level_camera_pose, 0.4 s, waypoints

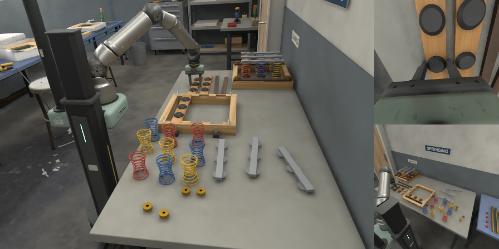R 13 614 1632, 0 100 0, 98 0 -18, 49. Base. Camera 628, -3 48 88, 100 6 0
R503654658500600500598500482049 B500500500

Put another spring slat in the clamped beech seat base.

R503650657500600500598500482039
